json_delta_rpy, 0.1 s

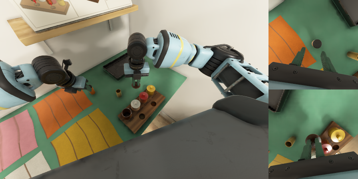R 492 -135 101, 0 0 -100, -23 -97 0, 13. L 558 142 81, 29 -12 -95, -37 -93 0, 49. Base. Head -19 54. Camera 196 -24 481, 55 -19 -81, -32 -95 0

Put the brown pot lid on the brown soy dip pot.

{"right": {"position": {"x": -11.9, "y": 16.9, "z": 0.2}, "grip": 0.08}}
